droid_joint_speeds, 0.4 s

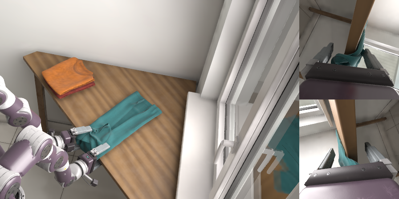R joints -20 89 58 24 14 -66 -92, 554 -64 -10, 96 11 -26, -25 -2 -97, 94. L joints -18 92 50 33 7 -72 -86, 548 57 -14, 95 -19 -23, 24 3 97, 94. Torso joints 754. Base. Camera -101 -847 1604, 49 43 -76, 75 -64 12

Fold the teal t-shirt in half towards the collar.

[-0.01, -0.04, 0.04, 0.02, 0.01, -0.02, 0.00, 0.04, 0.00, -0.04, 0.03, 0.03, 0.00, -0.01, 0.00, 0.03, 0.000, 0.000, 0.000, 0.000]
